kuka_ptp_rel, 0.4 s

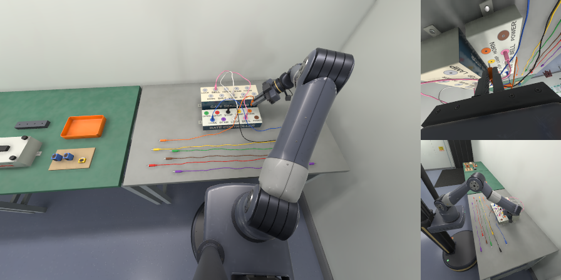R joints 20 62 59 38 81 -128, 597 -55 116, -4 66 -75, -100 -7 -1, 11. Torso joints 531. Base. Camera 8 155 740, 49 1 -87, 3 -100 0

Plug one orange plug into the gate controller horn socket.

PTP_REL {A1 -0.06, A2 2.17, A3 -0.42, A4 0.21, A5 -1.41, A6 -1.05}
GRIP(0.0)
